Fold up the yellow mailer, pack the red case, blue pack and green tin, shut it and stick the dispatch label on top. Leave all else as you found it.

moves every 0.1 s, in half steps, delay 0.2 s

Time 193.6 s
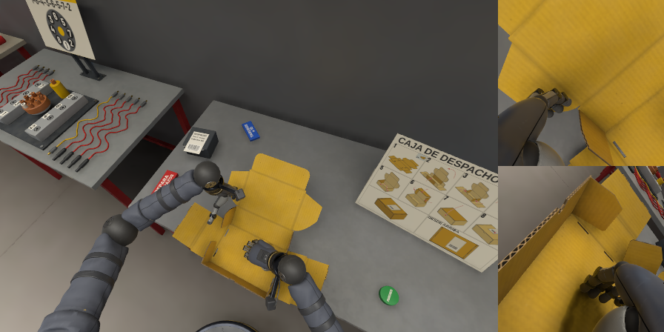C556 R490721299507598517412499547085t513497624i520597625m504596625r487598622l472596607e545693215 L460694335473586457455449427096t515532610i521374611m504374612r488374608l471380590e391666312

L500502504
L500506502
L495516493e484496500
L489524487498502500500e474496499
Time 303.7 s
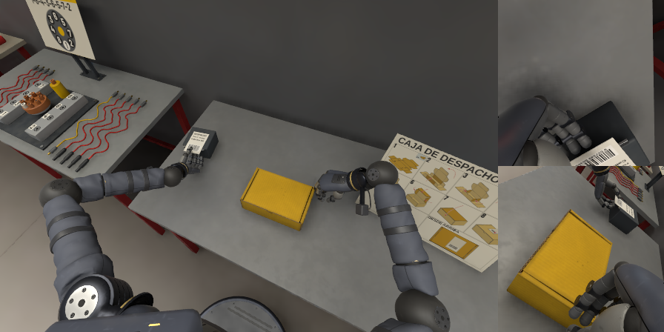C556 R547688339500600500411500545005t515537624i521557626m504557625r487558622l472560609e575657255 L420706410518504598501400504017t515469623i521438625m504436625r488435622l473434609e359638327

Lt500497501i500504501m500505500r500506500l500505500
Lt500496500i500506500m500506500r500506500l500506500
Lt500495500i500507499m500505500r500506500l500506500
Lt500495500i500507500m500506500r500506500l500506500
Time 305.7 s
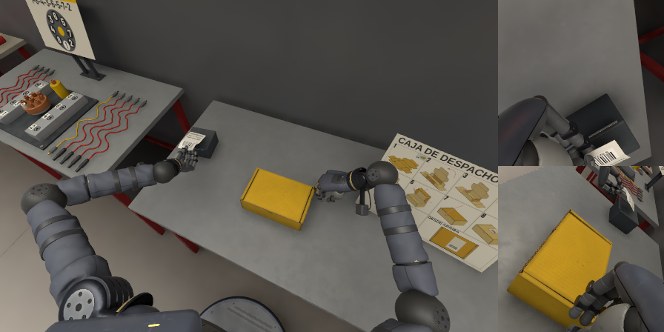C556 R547688339500600500411500545005t515537624i521557626m504557625r487558622l472560609e575657255 L419694405518509598502400508000t516459624i522450626m505448625r488453622l472451609e352634322

L600482427494508501500
L597484429494510501500
L597482431496510502500
L597484433496508504500e580482542
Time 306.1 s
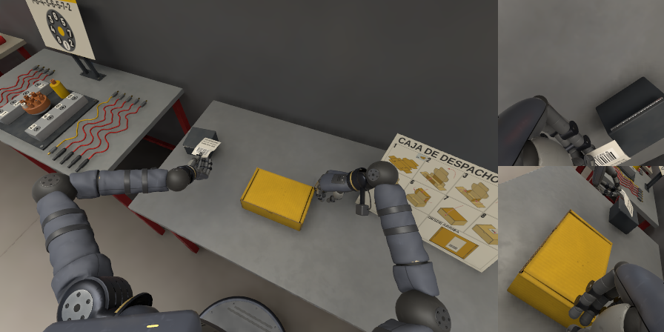C556 R547688339500600500411500545005t515537624i521557626m504557625r487558622l472560609e575656255 L438691391524513596505401512000t516459624i522450626m505448625r488453622l472451609e361631329

L597486437494508503500e591480539
L598490443494506503500e597484536
R493498505 L598492447496504502500e603488532
R457504530 L593496453496502502500
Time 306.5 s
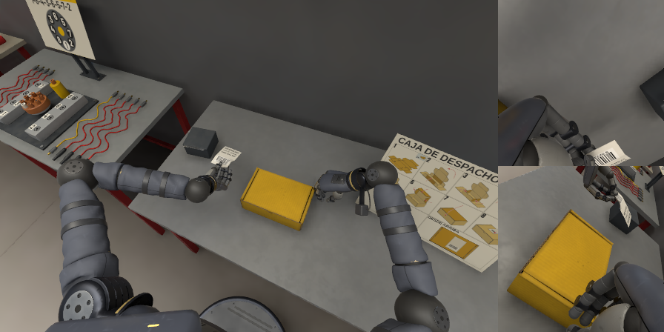C556 R547688339500600500411500545005t515537624i521557626m504557625r487558622l472560609e575657255 L459688377530517594508402515000t516459624i522450626m505448625r488453622l472451609e377628337

R420508560 L593498457494500501500
R400510575500498500500 L594500459494500501500
R405508571e437488570 L594500459494500503500
R442504542 L591500455494500503500
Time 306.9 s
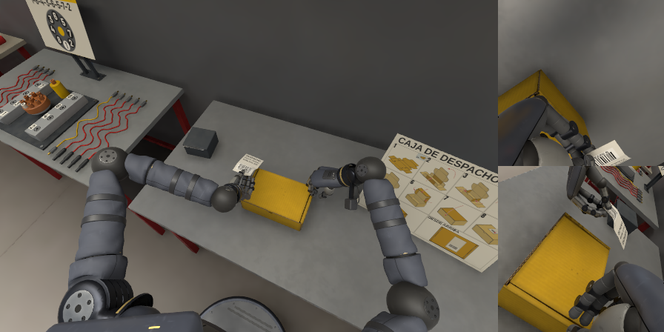C556 R541689343500600500411500545005t515537624i521557625m504557625r487558622l472560609e570657262 L478687367531520593510402518000t516459624i522450626m505448625r488453622l472451609e400626343

R481498514 L585500452494500501500
L569504453494502503500t503480491
R498500500 L547510456494502503500
R473510513 L519518466494500501500
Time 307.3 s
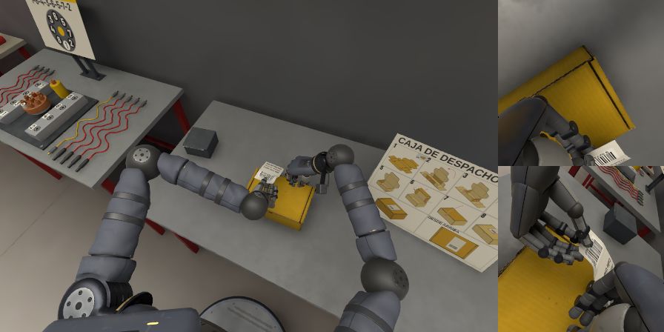C556 R525690356500600500410500544005t515537624i521557625m504557625r487558622l472560609e561655271 L499687356530526592511404524000t516459624i522450626m505448625r488453622l472451609e422627342

R447518527 L501526474494500503500
R441524528 L493528485494500503500
R451526523 L495526493494500501500e502510500
R469530513 L498516498e500500500
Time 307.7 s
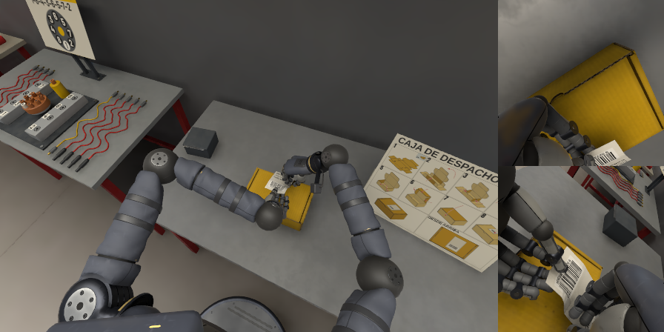C556 R520692358500600500410500544005t515537624i521557625m504557625r487558622l472560609e557656274 L506691348529531590514405528000t516459624i523450626m505448625r488453622l472451609e430630341

R483532506 Le500500500
R492534501
R498530502 L500500500
R500522500
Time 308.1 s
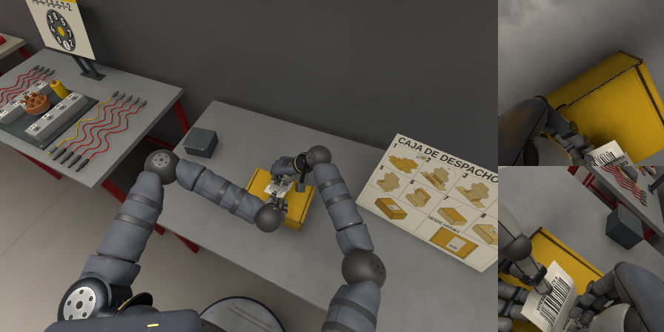C556 R512698362500600500410500544005t515537624i521557625m504557625r487558622l472560609e551658277 L505695347529534589515406531000t516459624i523450626m505448625r488453622l472451609e430631341

Lt503485494i498511496m500506497
Rt501500501i501502501m500501501 Lt501495498i499504498m500502499
R500510498 Lt500501500i500499500m500499500r500499500l500499500
Ri501502500 Lt499502500i500497500m500497500r500497500l500497500
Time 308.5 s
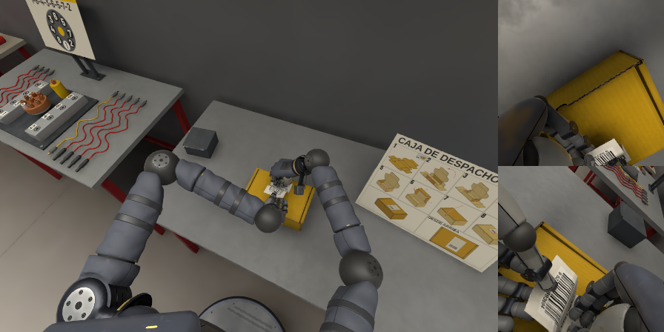C556 R512701362500600501410499545004t514537624i521555625m504556625r487558622l472560609e550659277 L505695347529534589515406531000t516459624i523449626m505449625r488453622l472451609e430631341

Rt501498500i500502500m500501500 Lt500503500i500497500m500496500r500496500l500496500
Ri500502500 Lt500504500i500496500m500496500r500495500l500495500
Lt499508500i500490499m500492500r500485501l500486500
Ri500502501 Lt499506500i500485500m499493500r500487500l500488500
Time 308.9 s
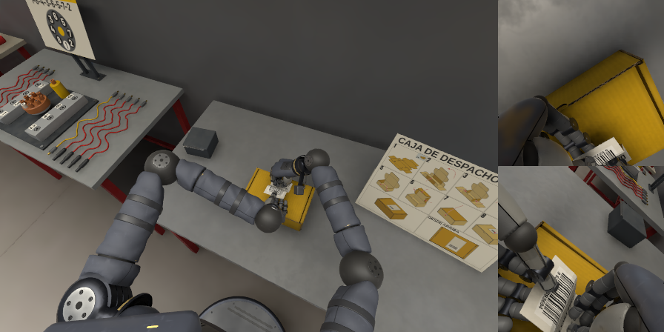C556 R512701362500600501410500545004t515538624i521556625m504557625r487558622l472560609e550659277 L505695347529534589515406531000t516462624i523447626m505446625r488450622l472448609e430631341

Rt501498501 Li499488499r500492500
L500500502i498492499
Li497496500
Li499503501
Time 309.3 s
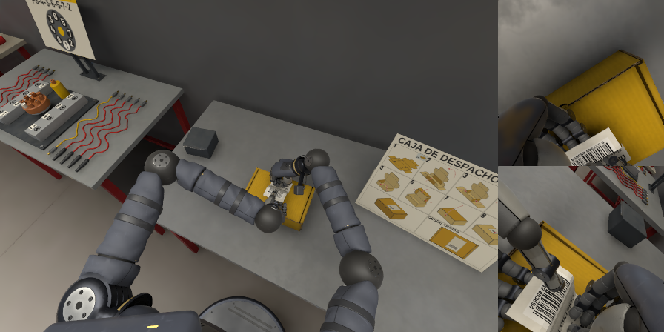C556 R512701362500600501410500545004t515537624i521557625m504557625r487558622l472560609e550659277 L505695347529534589515406531018t515469624i522435625m504436626r488437622l473435609e430631341

Rt502497501 Li500506501
hold
Ri501503500
L500500498
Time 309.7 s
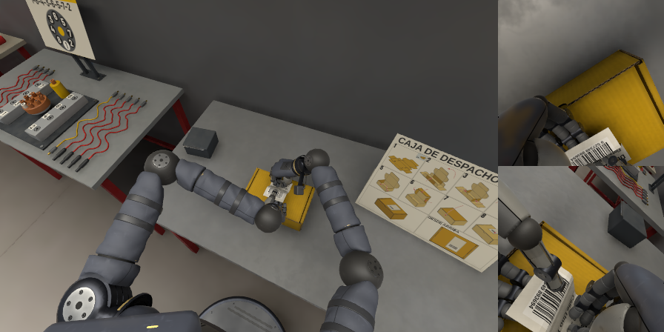C556 R512701362500600501410500545004t515538624i521557625m504557625r487558622l472560609e550659277 L505695347529534589515406531018t515469624i520434625m504437625r488437622l473435609e430631341

L493498485
Rt502496501i500502501 L485496470
L480494460500500502500
L474494453
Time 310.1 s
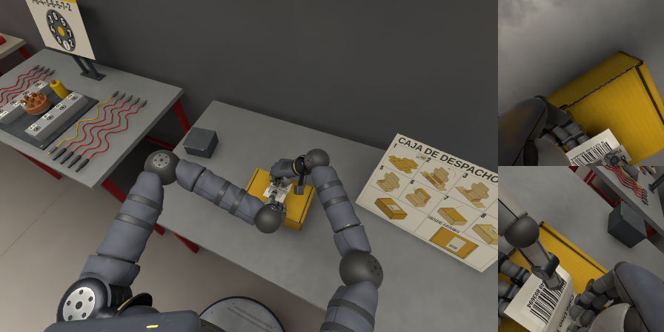C556 R512701362500600501410500545005t515537624i522558625m504557625r487558622l472560609e550659277 L504695346529534589515406531017t515469624i521437625m504437625r488437622l473435609e430631341

Ri500501500 L466490454
R500508496i500500501 L456486461498500500500t500504500i500496500m500496500r500496500l500496500
R497498490 L439480484
R494488481 L423476508
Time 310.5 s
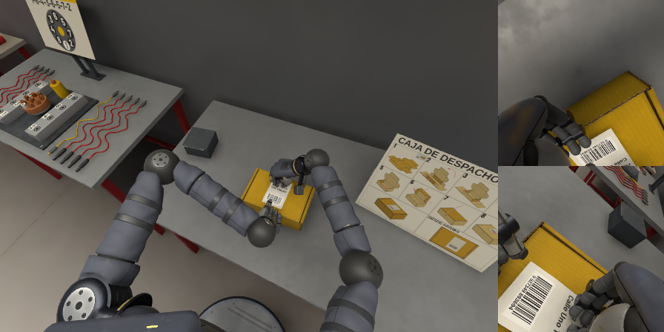C556 R511701362500600501410500544006t515537624i521558625m504557625r487558622l472560609e550659277 L499693336529534589516406531017t515469624i521437625m504437625r488437622l473435609e430630341

R487490469t500500501i500500499 L408472533
R480498460t499502500i500499499 L399468548
R485512470 L396466556502500500500e358472490
R493518489t499502499 L402468553
